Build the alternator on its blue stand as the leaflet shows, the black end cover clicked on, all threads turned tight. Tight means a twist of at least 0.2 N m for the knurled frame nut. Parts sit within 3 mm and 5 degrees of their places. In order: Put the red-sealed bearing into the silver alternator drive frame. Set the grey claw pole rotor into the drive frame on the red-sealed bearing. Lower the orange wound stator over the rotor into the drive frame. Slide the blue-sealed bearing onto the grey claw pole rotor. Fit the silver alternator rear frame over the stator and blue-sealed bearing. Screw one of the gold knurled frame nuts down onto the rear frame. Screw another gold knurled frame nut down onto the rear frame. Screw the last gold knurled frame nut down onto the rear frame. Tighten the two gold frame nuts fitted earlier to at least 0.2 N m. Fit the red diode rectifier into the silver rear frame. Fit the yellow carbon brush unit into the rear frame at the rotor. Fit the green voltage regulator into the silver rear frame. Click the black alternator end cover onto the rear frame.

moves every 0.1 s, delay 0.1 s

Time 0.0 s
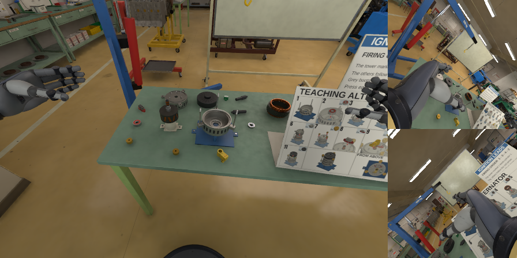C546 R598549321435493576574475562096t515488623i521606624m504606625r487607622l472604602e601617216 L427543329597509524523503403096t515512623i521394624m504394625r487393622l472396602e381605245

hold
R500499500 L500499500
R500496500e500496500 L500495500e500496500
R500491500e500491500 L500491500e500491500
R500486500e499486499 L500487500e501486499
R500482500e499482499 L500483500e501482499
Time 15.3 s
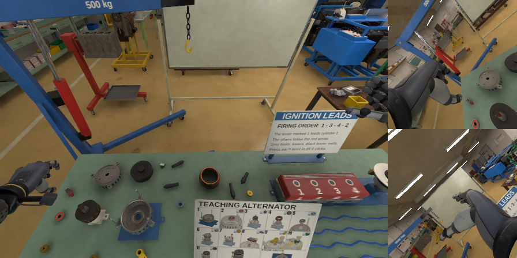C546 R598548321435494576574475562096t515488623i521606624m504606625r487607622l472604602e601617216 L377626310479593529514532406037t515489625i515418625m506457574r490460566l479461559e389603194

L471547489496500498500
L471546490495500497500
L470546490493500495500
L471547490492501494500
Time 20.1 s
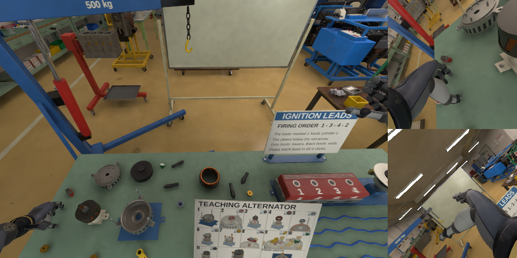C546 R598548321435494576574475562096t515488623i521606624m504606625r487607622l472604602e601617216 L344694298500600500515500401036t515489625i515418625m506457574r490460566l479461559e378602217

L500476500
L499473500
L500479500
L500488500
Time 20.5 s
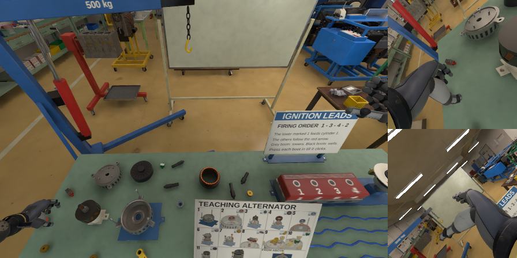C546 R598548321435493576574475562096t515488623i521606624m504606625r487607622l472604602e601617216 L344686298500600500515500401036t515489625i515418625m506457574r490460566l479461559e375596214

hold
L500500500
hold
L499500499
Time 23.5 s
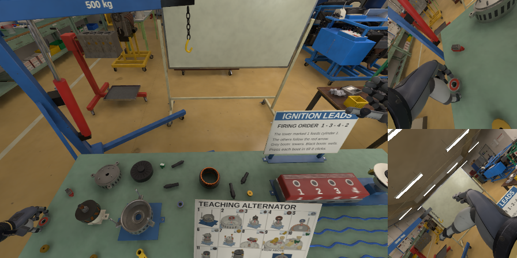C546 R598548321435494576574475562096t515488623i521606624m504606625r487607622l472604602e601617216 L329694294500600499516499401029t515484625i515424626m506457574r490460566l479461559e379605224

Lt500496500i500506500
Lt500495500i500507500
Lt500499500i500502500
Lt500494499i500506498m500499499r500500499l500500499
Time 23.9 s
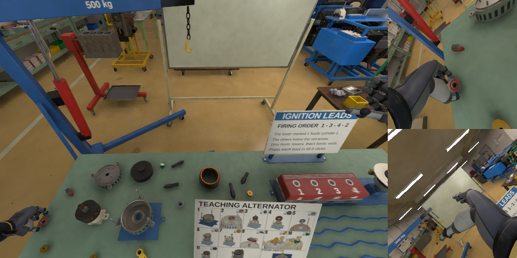C546 R598548321435494576574475562096t515488623i521606624m504606625r487607622l472604602e601617216 L329694294500600499516499401023t515481625i515429626m506457574r490460566l479461559e379605224

Lt500488498i501512497m500500497r500500497l500500498
Lt501485497i502515496m500500497l501500497
L500498500m500500497r500500497
L500489500t501484496i502515496m500500497r500500497l501499497
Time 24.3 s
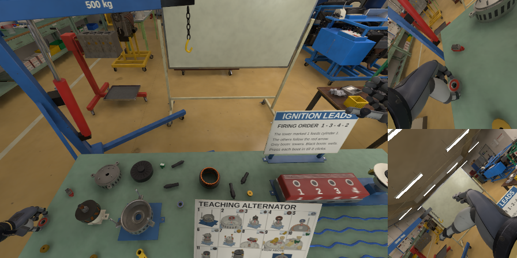C546 R598548321435494576574475562096t515488623i521606624m504606625r487607622l472604602e601617216 L329694294500600499516499401021t515480625i515430625m506457572r490460564l479461557e380605224

L499478500t501486497i501513497m500500497r500500497
L500475500t500491498i500509498m500500497r500500497l500500498e488480484
L501479500t501492499i501508499m500500497r500499497l500500498e490483487
L501488500t500490498i501510498m500500497e494490493
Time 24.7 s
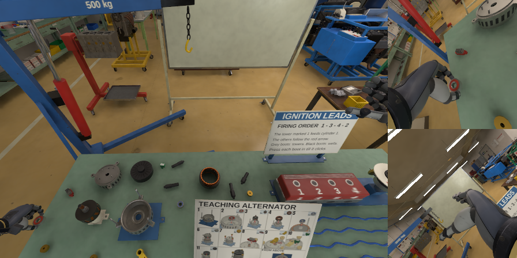C546 R598548321435493576574475562096t515488623i521606624m504606625r487607622l472604602e601618216 L329686294499600499516499401022t515480624i515430625m506457568r490460560l479460554e376600219

Lt501488498i502511497m500500497r500499498l500499498e498497498
Lt501487498i502513497
Lt501486498i502514497m500499498r499499498
L501498501501500500500t501484497i502515496l500499499
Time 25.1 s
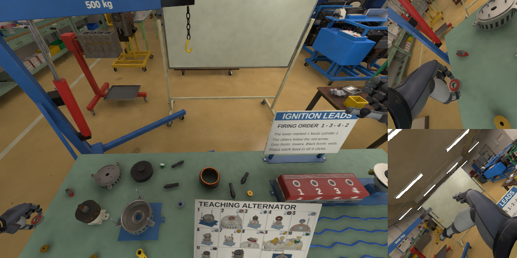C546 R598548321435494576574475562096t515488623i521606624m504606625r487607622l472604602e601617216 L329684294500600499516499401021t515480624i515430625m506456564r490459557l479460552e375597217

L508490505503499502500m500499499r500499499
L515481509504499505500r500498499l500499499
L520475512505498506500
L523474513506498505500e489473485
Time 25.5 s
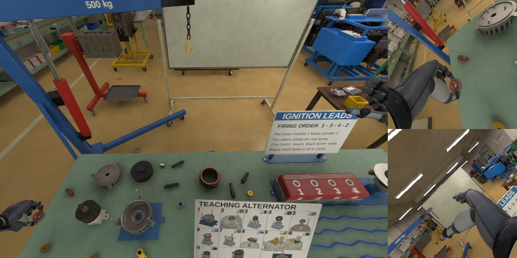C546 R598548321435494576574475562096t515488623i521606624m504606625r487607622l472604602e601617216 L333679297495600504517504402022t515480624i516431625m506455563r490457556l478458551e374593213

L526474515506498505500e501493482
L527472516507498506500e518518477
L526470516508497506500e529532477
L528467516508497507500
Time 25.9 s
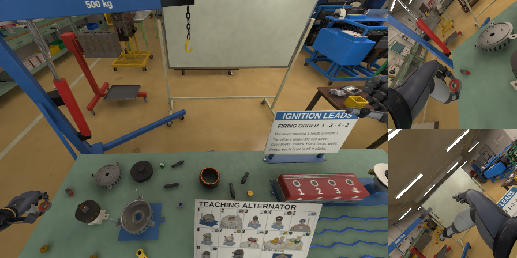C546 R598548321435494576574475562096t515488623i521606624m504606625r487607622l472604602e601618216 L344667303487598513519515403022t515480624i516431625m506455563r490457556l478458551e374591205

L533466518508497508500
L539470518508496507500
L544477517508496504500
L549486514507496501500
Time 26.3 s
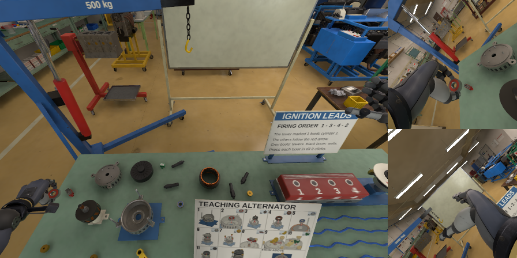C546 R598549321435494576574475562096t515488623i521606624m504606625r487607622l472604602e601618216 L358654311476594524522529407022t515480624i516431625m506455563r490457556l478458551e390607199

L552493511507496499500
L553498508506496496500
L554499505504496495500
L554500501502495494500e546518501
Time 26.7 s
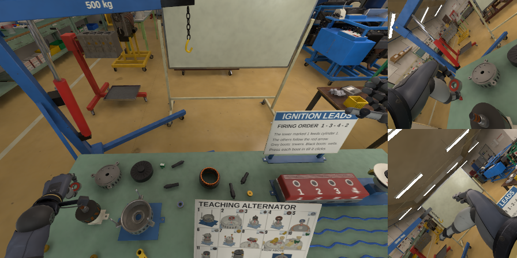C546 R598549321435494576574475562096t515488623i521606624m504606625r487607622l472604602e601618216 L380651315478593531529536412022t515480624i516431625m506455563r490457556l478458551e411621200

L554500497501495493500e532509496
L553500493498496492500e517501492
L552500489496496492500e507497491
L550500485494496492500e499497493
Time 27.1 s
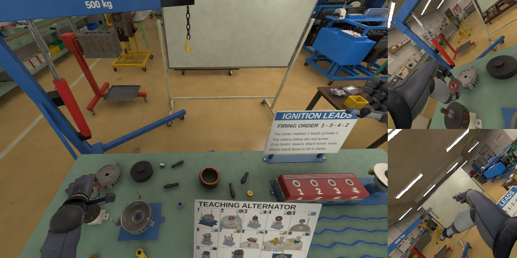C546 R598548321435494576574475562096t515488623i521606624m504606625r487607622l472604602e601618216 L403651313485595529539533414022t515480624i516431625m506455563r490457556l478458551e425626199

L549500480491495493500e494498496
L547500477488495493500e496500500
L545500476487496493500e500502505
L541500477487496494500e500503508
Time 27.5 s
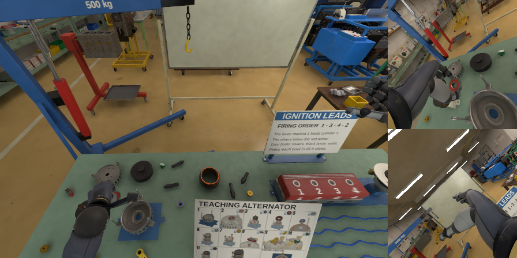C546 R598548321435494576574475562096t515488623i521606624m504606625r487607622l472604602e601617216 L424651304493599515548517414022t515480624i516431625m506455563r490457556l478458551e425625197

L535500479488497495500e501504510
L525505484491498496500e504503506
L514510491494499497500
L506510496
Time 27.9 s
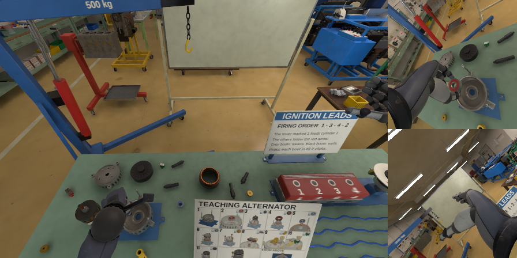C546 R598548321435494576574475562096t515488623i521606624m504606625r487607622l472604602e601617216 L437652295499600501552502415022t515480624i516431625m506455563r490457556l478458551e426626199

Lt502484497
hold
hold
L500510501
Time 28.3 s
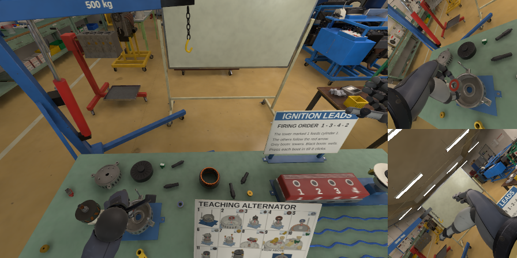C546 R598548321435494576574475562096t515488623i521606624m504606625r487607622l472604602e601617216 L438654295500600499552500415022t516480625i516431625m506455563r490457556l478458551e428626199

L501521501499500499500
L501528500
L500528500
L500527500
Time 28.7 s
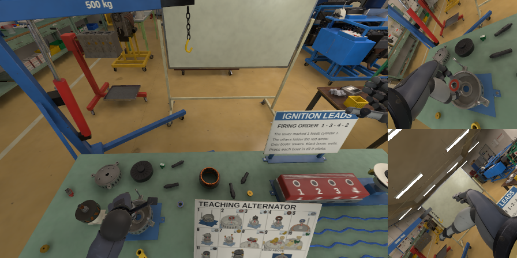C546 R598548321435494576574475562096t515488623i521606624m504606625r487607622l472604602e601617216 L439663295500600498552498415022t516480625i516431625m506455563r490457556l478458551e428626198

L500525500e497498497
L501520500e493498499
L500513500e491499501
L499506500
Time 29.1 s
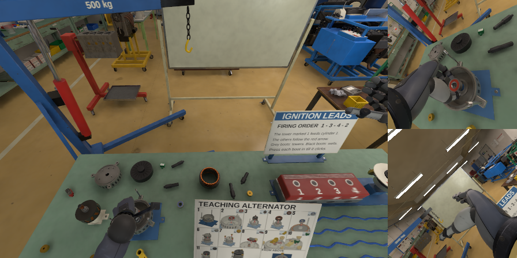C546 R598548321435494576574475562096t515488623i521606624m504606625r487607622l472604602e601617216 L439673295501600498552498415022t516480625i516431625m506455563r490457556l478458551e427625197

hold
hold
hold
L501501500501501500500
L501503500
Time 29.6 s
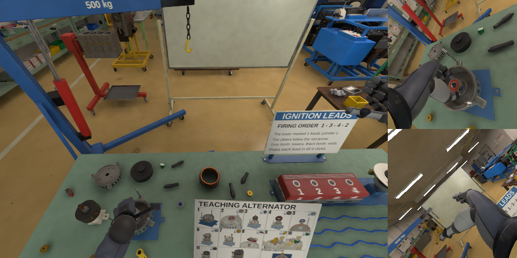C546 R598548321435494576574475562096t515488623i521606624m504606625r487607622l472604602e601617216 L439674295500600499552499415022t516480625i516431625m506455563r490457556l478458551e425625197

L501505500501500501500
L500505500
L500506500
L500505500
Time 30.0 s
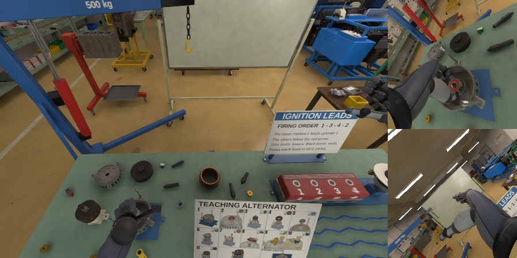C546 R598548321435494576574475562096t515488623i521606624m504606625r487607622l472604602e601617216 L439676295500600500552500415022t516480625i516431625m506455563r490457556l478458551e426625197

L500505500
L500505500
L500505500
L500504500
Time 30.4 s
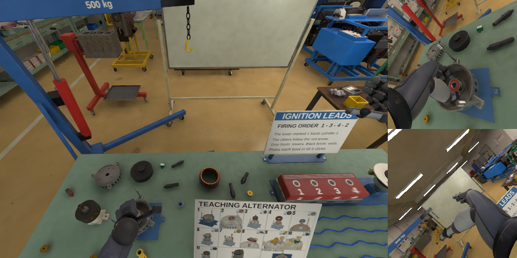C546 R598548321435494576574475562096t515488623i521606624m504606625r487607622l472604602e601617216 L439679295500600500552500415022t516480625i516431625m506455563r490457556l478458551e426625197

L500503500
hold
hold
L500500500
hold
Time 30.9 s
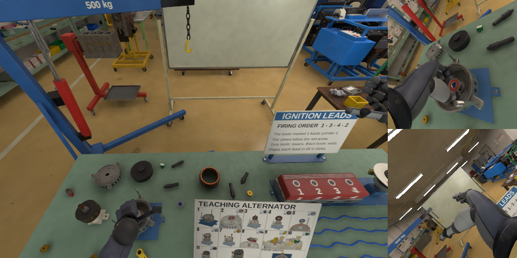C546 R598548321435493576574475562096t515488623i521606624m504606625r487607622l472604602e601617216 L439679295499600500552501415022t516480625i515431625m506455563r490457556l478458551e426625197

hold
hold
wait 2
Lt501491499i501508499
Lt500499500i500501500
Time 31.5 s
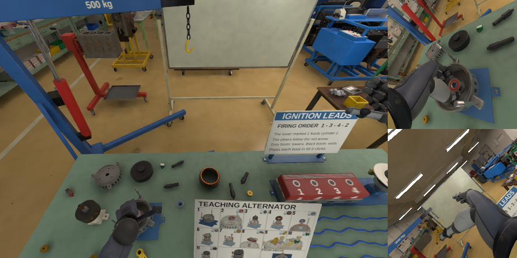C546 R598548321435494576574475562096t515488623i521606624m504606625r487607622l472604602e601617216 L439679295500600500552500415022t516480625i516431625m506455563r490457556l478458551e426625197

Lt500501500i500499500
Lt500503500i500498500
Lt500503500i500497500
Lt500504500i500495500m500501502r500501502l500501501
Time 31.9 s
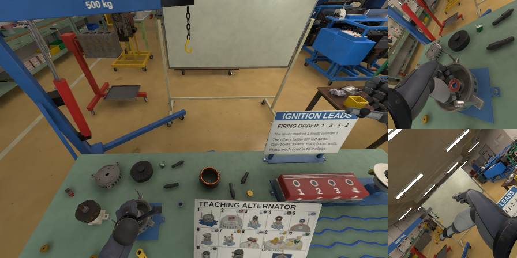C546 R598548321435494576574475562096t515488623i521606624m504606625r487607622l472604602e601617216 L439679295500600500552500415025t516482625i515428625m506455563r490457556l478458551e426625197

Lt500502500m500501506r500502504l500501504
Li500497500m500502507r500503505l500501503
Lt500499500m500501507r500501506l501501505
Lm500500505
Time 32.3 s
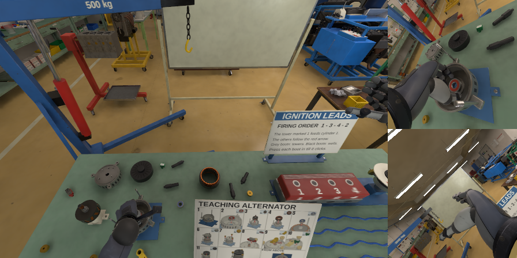C546 R598548321435494576574475562096t515488623i521606624m504606625r487607622l472604602e601617216 L439679295500600500552500415029t516485625i515424626m506457568r490459559l478459554e426625197

L500497500r500499503l500500503
L500490499t499500500m500499502r500500502l500500502
L500480499
L500470500r500501501
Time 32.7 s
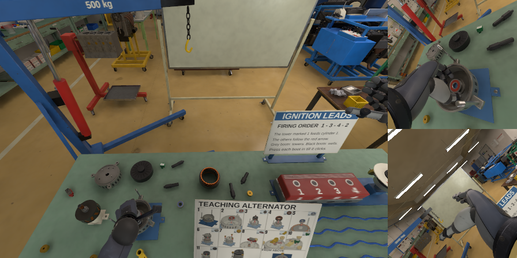C546 R598548321435494576574475562096t515488623i521606624m504606625r487607622l472604602e601617216 L439677295500600500552500415029t515484625i515423626m506457573r490459564l478460558e426625197

L500461500r500501501l501500501
L500454500e497502507
L500453500r500500501l500501501
L500460500l500501501
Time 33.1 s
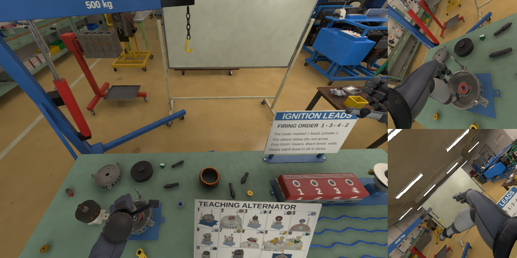C546 R598548321435493576574475562096t515488623i521606624m504606625r487607622l472604602e601617216 L439662295500600500552500415029t515484625i515423626m506456574r490460566l479460559e426625198

L500473500
L500487500
hold
hold
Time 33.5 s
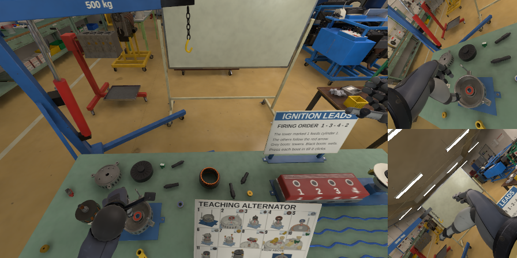C546 R598548321435494576574475562096t515488623i521606624m504606625r487607622l472604602e601617216 L439649295500600500552500415029t515484625i515423626m506456574r490460566l479461560e426627201

hold
Lt500502500i500496500m500500503
Lt500510501i502487501m499497520
Lt500520500i505478500m498475542
Lt500524498i506478499m499451545
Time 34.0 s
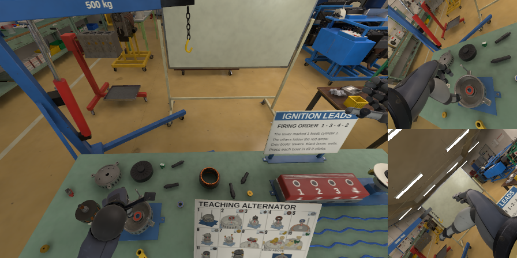C546 R598548321435494576574475562096t515488623i521606624m504606625r487607622l472604602e601617216 L439649295500600500552500415040t515490625i516414626m506456588r490460566l479461560e426627201

Lt500518497i506487498m501443528
Li504493498m502464507
Li502497499m501482500
hold
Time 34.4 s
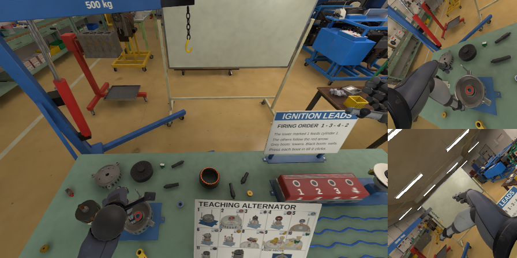C546 R598548321435494576574475562096t515488623i521606624m504606625r487607622l472604602e601617216 L439649295500600500552500415096t515511623i523395624m506398625r490460566l479461560e426627201

hold
L495500507502503500500
L488500516505506501500
L481501526508510503500
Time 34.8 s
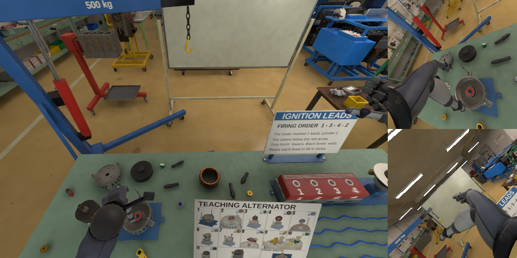C546 R598548321435493576574475562096t515488623i521606624m504606625r487607622l472604602e600617216 L438649296500600501551501414096t515512623i524394624m506394626r490460566l479461560e425627202

L476501533510513504500
L471501534510515504500
L468501531508516504500e453483509
L465501524506517505500e448476507
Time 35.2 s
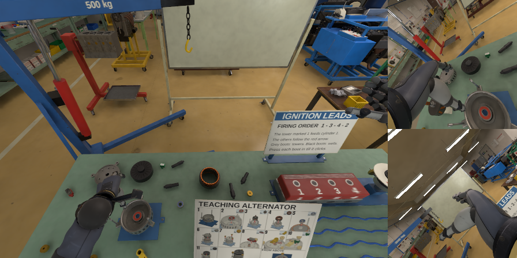C546 R598548321435494576574475562096t515488623i521606624m504606625r487607622l472604602e601617216 L427650311496599515532516406096t515512623i524394624m506394626r490460566l479461560e412624205

L463501516504518506500e447469504
L462501507500518506500e446461501
L462501500498518506500e447452502
L463501492495518505500e448442501
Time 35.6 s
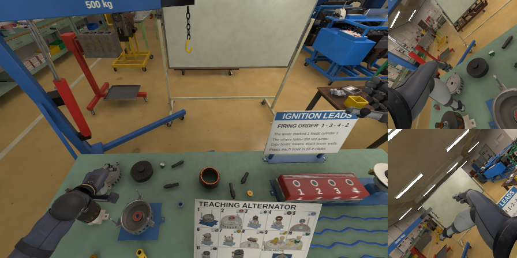C546 R598548321435494576574475562096t515488623i521606624m504606625r487607622l472604602e601617216 L411650317492598519505520402096t515512623i524394624m506394626r490460566l479461560e390611208

L464501485492517503500
L465500478490516501500
L468500472488514498500e464423509
L474500471486513497500e478441507
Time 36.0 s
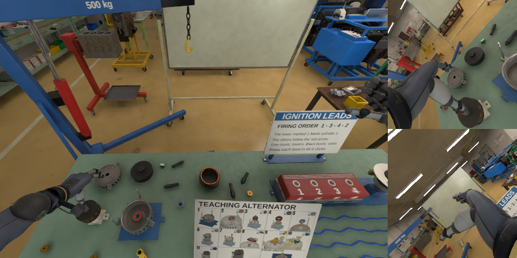C546 R598549321435493576574475562096t515488623i521606624m504606625r487607622l472604602e601618216 L396651309492599510480508402096t515512623i524394624m506394626r490460566l479461560e369584210

L477501473487511497500e491466501
L482504478490508497500e498486495
L488509485493505498500e501500495
L493509492496503499500e502506498
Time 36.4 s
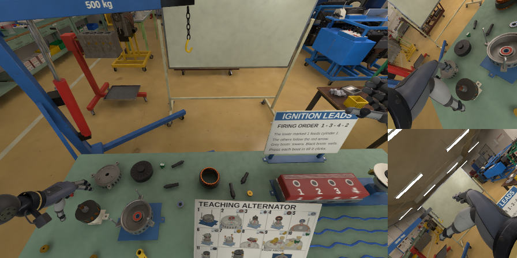C546 R598548321435493576574475562096t515488623i521606624m504606625r487607622l472604602e601617216 L387652299496600495466494406096t515512623i524394624m506394626r490460566l479461560e363566210

Le501504500
L500502499
hold
hold
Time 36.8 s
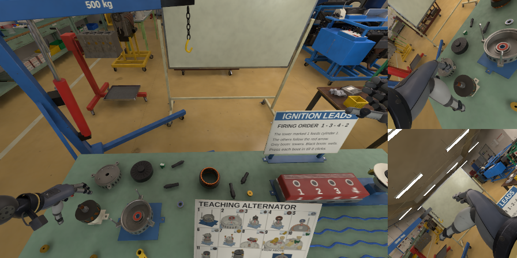C546 R598548321435494576574475562096t515488623i521606624m504606625r487607622l472604602e601617216 L386654297497600492464492407096t515512623i524394624m506394626r490460566l479461560e364568210

hold
hold
hold
L500509500e501506502
L500517499499500500500e503513502
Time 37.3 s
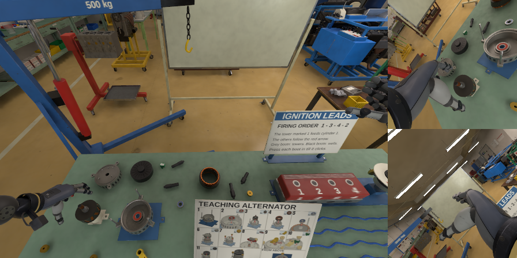C546 R598548321435494576574475562096t515488623i521606624m504606625r487607622l472604602e601617216 L386654297497600492464492407096t515512623i524394624m506394626r490460566l479461560e364568210

L499521499e502512505
L499522500
L500522500
L500521500
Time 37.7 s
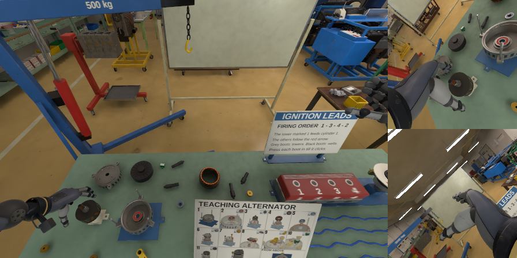C546 R598549321435494576574475562096t515488623i521606624m504606625r487607622l472604602e601618216 L386664297497600491464491407096t515512623i524394624m506394626r490460566l479461560e365573212

L500521500
L500520500
L500516499
L500512499
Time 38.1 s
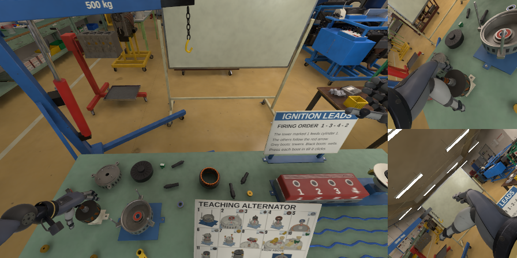C546 R598549321435494576574475562096t515488623i521606624m504606625r487607622l472604602e601618216 L386672297497600491464491407096t515512623i524394624m506394626r490460566l479461560e366578214

L500506500
L500502500
hold
hold
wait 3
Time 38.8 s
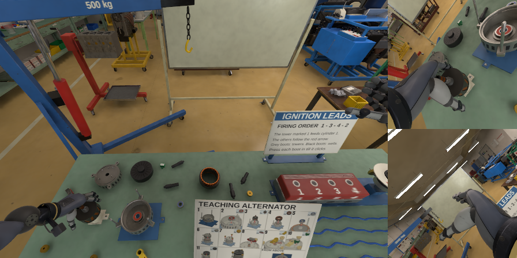C546 R598549321435494576574475562096t515488623i521606624m504606625r487607622l472604602e601618216 L386675297497600491464491407096t515512623i524394624m506394626r490460566l479461560e367581214

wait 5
Lt500496501i500503501m500502500
Lt500489502i500509502m500505500
Li500508501
Lt500492501i500501501m500504500
Lt500495500m500504500
Lm500504500
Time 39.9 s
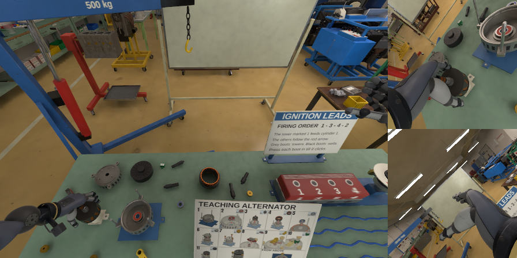C546 R598549321435494576574475562096t515488623i521606624m504606625r487607622l472604602e601618216 L386675297497600491464491407088t515502625i524401625m506398626r490460566l479461560e367581214

Lt500496500i500499500m500504500
Lt500495500m501500500
Lt500495500
Lt500496500m500499500
Lt500496500
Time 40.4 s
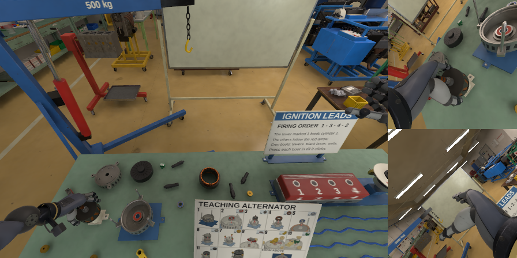C546 R598549321435494576574475562096t515488623i521606624m504606625r487607622l472604602e601618216 L386675297497600491464491407081t515493624i524395625m506400625r490460566l479461560e367581214

Lt500496500
Lt500499500i500503501
Lt501481498i499512503m500511500r500500498l500499498
Lt503464493i499521504m500520499r500500497l501500497
Lt504453487i498526504m500526498r500500497l501500497
Li498523503r500500497l501499497
Lt504452485i498525501m500527497r500500497l501500497
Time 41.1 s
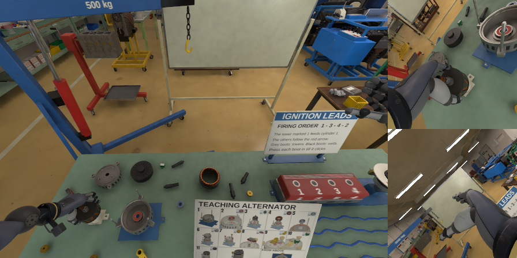C546 R598549321435494576574475562096t515488623i521606624m504606625r487607622l472604602e601618216 L386675297497600491464491407074t515490625i524400626m506402625r490460564l479461557e367581214

Lr500500497l500500498
Lm500527497r500500497l500500498
hold
Lt503452485r500499497l500499498
